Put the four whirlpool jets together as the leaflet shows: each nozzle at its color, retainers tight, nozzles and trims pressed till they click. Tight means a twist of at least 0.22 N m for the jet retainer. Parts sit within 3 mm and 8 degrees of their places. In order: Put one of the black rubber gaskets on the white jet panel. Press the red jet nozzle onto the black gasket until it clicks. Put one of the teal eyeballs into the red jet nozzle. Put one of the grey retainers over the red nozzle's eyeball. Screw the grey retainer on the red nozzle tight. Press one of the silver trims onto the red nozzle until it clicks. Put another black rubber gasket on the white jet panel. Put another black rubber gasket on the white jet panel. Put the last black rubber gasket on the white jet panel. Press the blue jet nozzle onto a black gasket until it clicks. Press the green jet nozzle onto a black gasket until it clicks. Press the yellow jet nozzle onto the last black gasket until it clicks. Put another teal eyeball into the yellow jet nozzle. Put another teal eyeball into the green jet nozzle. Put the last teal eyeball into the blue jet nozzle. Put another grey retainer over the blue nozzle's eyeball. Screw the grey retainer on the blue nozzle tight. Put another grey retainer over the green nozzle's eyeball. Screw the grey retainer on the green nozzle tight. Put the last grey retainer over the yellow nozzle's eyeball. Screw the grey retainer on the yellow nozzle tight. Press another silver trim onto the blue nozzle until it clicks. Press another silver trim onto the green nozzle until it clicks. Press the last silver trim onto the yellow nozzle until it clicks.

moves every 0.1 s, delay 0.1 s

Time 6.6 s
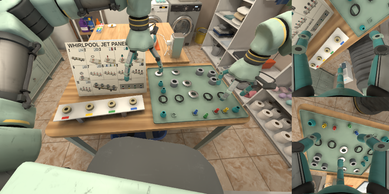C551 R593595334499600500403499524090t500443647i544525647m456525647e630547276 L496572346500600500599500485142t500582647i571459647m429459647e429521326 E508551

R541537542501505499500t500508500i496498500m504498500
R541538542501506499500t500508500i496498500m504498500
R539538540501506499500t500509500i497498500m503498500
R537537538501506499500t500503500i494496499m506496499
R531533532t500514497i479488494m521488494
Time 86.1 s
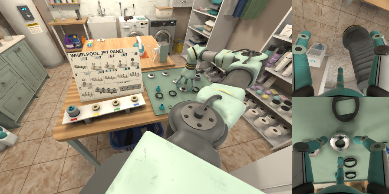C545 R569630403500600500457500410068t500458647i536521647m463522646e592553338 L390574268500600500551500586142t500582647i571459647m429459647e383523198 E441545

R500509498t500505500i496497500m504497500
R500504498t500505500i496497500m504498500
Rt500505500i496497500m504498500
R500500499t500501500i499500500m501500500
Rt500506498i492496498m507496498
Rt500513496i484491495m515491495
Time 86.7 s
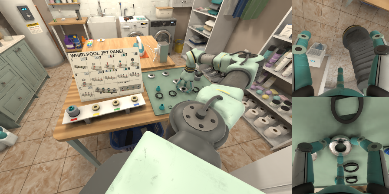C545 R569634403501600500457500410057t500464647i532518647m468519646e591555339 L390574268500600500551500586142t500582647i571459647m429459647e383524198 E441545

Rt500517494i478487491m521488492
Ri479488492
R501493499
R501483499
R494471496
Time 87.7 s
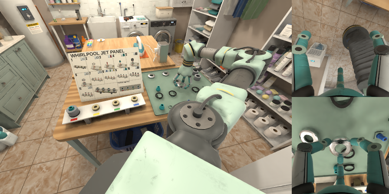C545 R560621400501600500457500410054t500466646i530518646m469518646e592551338 L390574268500600500551500586142t500582647i571459647m429459647e383524198 E441545

R433484474
R433485473
R432485473
R432485472
R432485472i481487492
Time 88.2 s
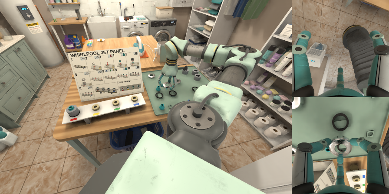C545 R533615390501600500457501410053t500466646i530518646m470518646e586551344 L390574268500600500551500586142t500582647i571459647m429459647e383523198 E441545

R432486472
R432487473
R432488473
R432489473
R432490472e443503528
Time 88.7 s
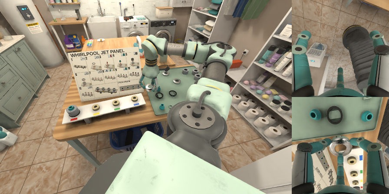C545 R505610380501600500457501410053t500466646i530517646m470518646e571552355 L391574268500600500551500586142t500582647i571459647m429459647e384523198 E441545

R431491472e439501525 Le500499502
R431492472500500501500
R431493472
R432493472
R432493472
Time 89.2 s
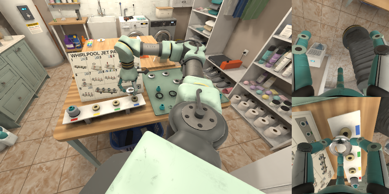C545 R477608369500600500457500410053t500466646i530517646m470518646e547553365 L391574268500600500551500586142t500582647i571459647m429459647e384523198 E441545

R432494472
R431494472
R431495472
R431495472
R431496472
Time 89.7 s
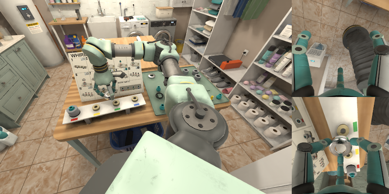C545 R449606359500600500457500410053t500466646i530517646m470518646e519554367 L391574268500600500551500586142t500582647i571459647m429459647e384523198 E441545

R431497472
R432499472
R433500472
R435501473
R443502476m519487492
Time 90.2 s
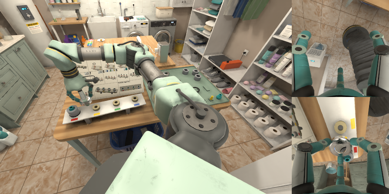C545 R421605348501600500457500410053t500466646i530517646m470518646e490553361 L391574268500600500551500586142t500582647i571459647m429459647e384523198 E441545

R456502481
R471501487
hold
hold
hold
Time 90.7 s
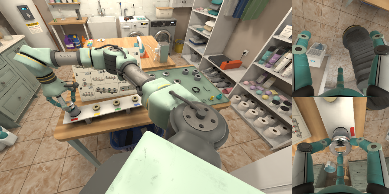C545 R404607342500600500457500410053t500466646i530517646m470517646e474553352 L391574268500600500551500586142t500582647i571459647m429459647e385523198 E441545

hold
hold
hold
R503499499
R505500499
R507501499
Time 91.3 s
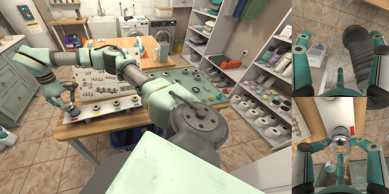C545 R404607342500600500457500410053t500466646i530517646m470517646e474553352 L391574268500600500551500586142t500582647i571459647m429459647e384523198 E441545

R508501499
R508501499
R507502499
R505504499
R503505499
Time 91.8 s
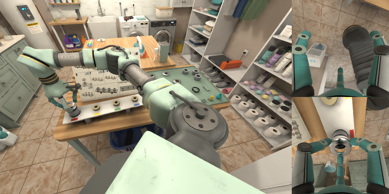C545 R406608342500600500457500410053t500466646i530517646m470517646e476554353 L391574268500600500551500586142t500582647i571459647m429459647e384523198 E441545

R502506499
R501506499
R501506499
R501506499
R501506499
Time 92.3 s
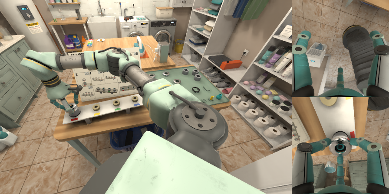C545 R407611342500600500457500410053t500466646i530517646m470517646e476556353 L391574268500600500551500586142t500582647i571459647m429459647e384523198 E441545

R501506499
R501508499
R501507499
R501504499
R501503499
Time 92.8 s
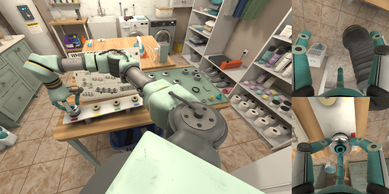C545 R407613342500600500457500410053t500466646i530517646m470517645e476558354 L391574268500600500551500586142t500582647i571459647m429459647e384523198 E441545

R500501499
R500498499
R500497499
hold
hold
hold
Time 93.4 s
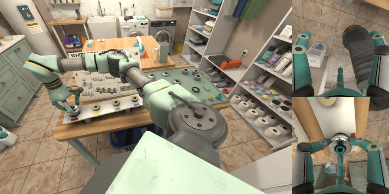C545 R407613342500600500457500410053t500466646i530516646m470517645e476558353 L391574268500600500551500586142t500582647i571459647m429459647e384523198 E441545

R500496499
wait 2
R500497499t500512496i486491495m514491495
R500498499t500504499i495497499m505497499
Rt500499500i501500500m499500500
Rt500498500i501501500m498501500
R501499499t500497500i502501500m497502500
Rt500496500i503502500m497502500
Rt500494500i506504500m495503500
R501496499t500498500i502502500m498501500
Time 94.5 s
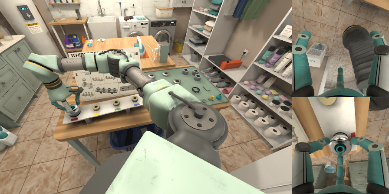C545 R407613342500600500457500410061t500461646i533518646m467519646e476558353 L391574268500600500551500586142t500582647i571459647m429459647e384523198 E441545

R501488499500499500500
R504478500500498500500m500500501
R516472504500496500500
R532471510500495500500
R549478516500494500500
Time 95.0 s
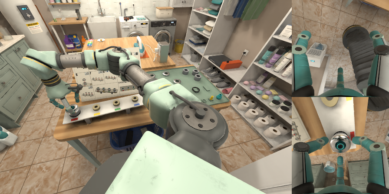C545 R408608342500600500459500409066t500459646i535520646m464520646e477555354 L391574268500600500551500586142t500582647i571459647m429459647e384523198 E441545

R560487520500493500500
R566495522500493499500
R568499523500493499500
R568501523500493499500
R568502523500493500500
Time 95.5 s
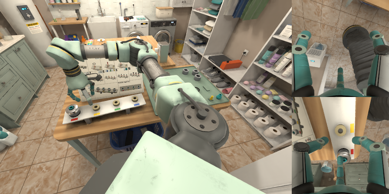C545 R430603350500600500467500405066t500459646i535520646m464520647e499552364 L391574268500600500551500586142t500582647i571459647m429459647e384523198 E441545

R568503523500493500500
R569504523500493499500
R568504522500493499500
R568505522500493499500
R568505522500493500500
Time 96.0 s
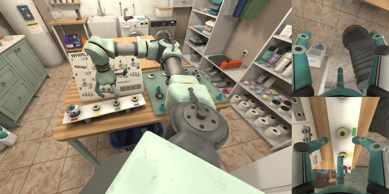C545 R460605361500600501478500402066t500459646i535520646m464520647e533552367 L391574268500600500551500586142t500582647i571459647m429459647e384523198 E441545

R568505522500493500500
R568506523500493500500
R568506523500493499500
R568507523500493499500
R567508522500493499500
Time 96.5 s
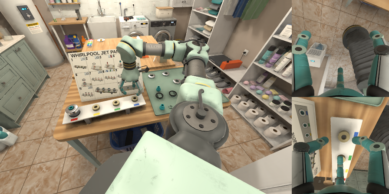C545 R488608371500600500488500401066t500459646i535520646m464520647e560553361 L391574268500600500551500586142t500582647i571459647m429459647e384523198 E441545

R567509522500493500500
R567509522500493500500
R567510523500493500500e544501472
R567511523500493500500e539501473
R567512522500493500500e535502474
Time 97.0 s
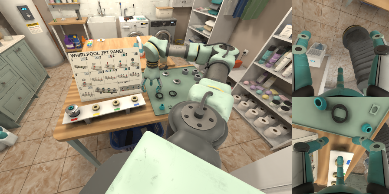C545 R512612379500600500497500400066t500459646i535520646m464520647e577552351 L391574268500600500551500586142t500582647i571459647m429459647e383523198 E441545

R567511522501493500500
R565512521501493499500
R561512520501493499500
R550510516500494499500
R537506512
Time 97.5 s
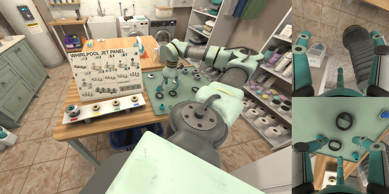C545 R538617389500600500507500400066t500459646i535520646m464520647e590552341 L390574268500600500551500586142t500582647i571459647m429459647e383523198 E441545

R521503506501498500500
R511501502501499500500
hold
hold
hold
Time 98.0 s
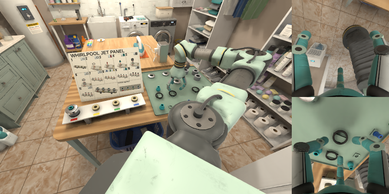C545 R548620392500600500511500401066t500459646i535520646m464520647e592551338 L390574268500600500551500586142t500582647i571459647m429459647e383523198 E441545

R500510499e498507504
R500523499
R500532499
R500533499t500503501i497498501m504498500
R500525499t500504501i496498501m505498500
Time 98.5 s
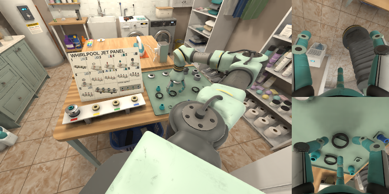C545 R548627392500600500511500401066t500459646i535520646m464520647e592553338 L390574268500600500551500586142t500582647i571459647m429459647e383523198 E441545

R500517498t500505500i496498500m505498500
R500509498t500506500i495497500m505498500
R500505498t500506500i495497500m505497500
Rt500505500i495497500m504497500
Rt500501500i499500500m501499500
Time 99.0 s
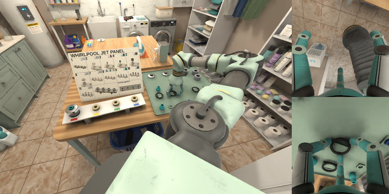C545 R548634392500600500511500401051t500467647i529517647m471517647e591555339 L390574268500600500551500586142t500582647i571459647m429459647e383523198 E441545

Rt500506498i493496498m506496498
Rt500511496i487493495m513493495
Rt500515495i482490493m517490493
Ri484491493
R501493498i484491494m516491494
R501484498
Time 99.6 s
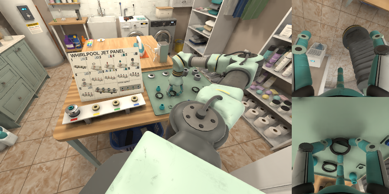C545 R548634392500600500511500401047t500468646i527515646m473515646e591555339 L390574268500600500551500586142t500582647i571459647m429459647e383523198 E441545

R494471496
R483460492e498495502
R468458486e494497507
R453464480
R441472476
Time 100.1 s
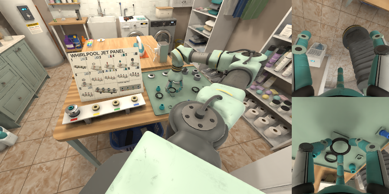C545 R542622390500600500511500401047t500468646i527516646m473516646e590553340 L390574268500600500551500586142t500582647i571459647m429459647e383523198 E441545

R435479474
R434483473
R433485473
R433488472
R432491471
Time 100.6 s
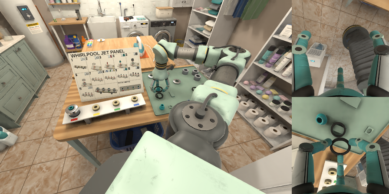C545 R518615381500600500511500401047t500468646i527516646m473516646e581553348 L390574268500600500551500586142t500582647i571459647m429459647e383524198 E441545

R433496472
R435501473
R443504476
R456504481
R471503486
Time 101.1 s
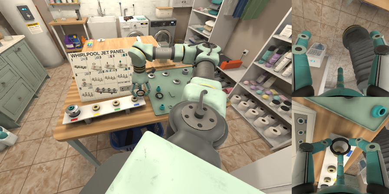C545 R492614371500600500511500401047t500468646i527516646m473516646e561553360 L391574268500600500551500586142t500582647i571459647m429459647e384523198 E441545

R485501492
hold
hold
hold
hold
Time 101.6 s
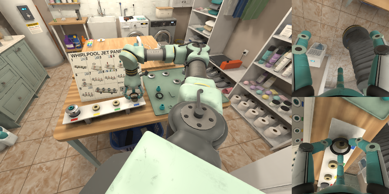C545 R484615368500600500511500401047t500468646i527516646m473516646e554554363 L391574268500600500551500586142t500582647i571459647m429459647e384523198 E441545

hold
R501500497
R503502496
R504503495
R503504495
R502505496
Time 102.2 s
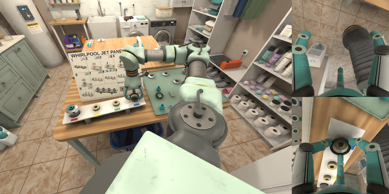C545 R485616367500600500511500401047t500468646i527516646m473516646e555554363 L391574268500600500551500586142t500582647i571459647m429459647e384523198 E441545

R501506497
R501506498
R500506499
R500506499t500509497i489494496m511493496
R500505499t500503499i497498499m503498499
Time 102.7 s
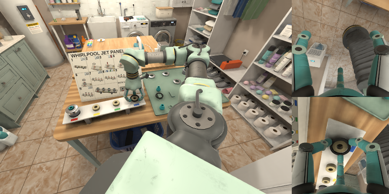C545 R485619366500600500511500401047t500468646i527516646m473516646e555555363 L391574268500600500551500586142t500582647i571459647m429459647e384523198 E441545

Rt500499500i501500500m499500500
Rt500498500i502501500m498501500
Rt500497500i502502500m497502500
Rt500496500i504502500m496502500
Rt500495500i505503500m495503500
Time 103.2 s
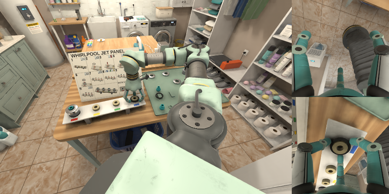C545 R485621366500600500511500401054t500465646i530517646m470518646e555555363 L391574268500600500551500586142t500582647i571459647m429459647e384523198 E441545

Rt500496500
Rt500499500i501501500m499500500
R501493499t500498500i502501500m498501500
R501484499
R510476502
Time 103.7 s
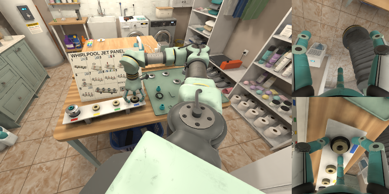C545 R485620366500600500511500401064t500460646i535520646m466520646e555555363 L391574268500600500551500586142t500582647i571459647m429459647e384523198 E441545

R524472506
R541476512
R554483517
R562491520e548498476
R565495521e548500473
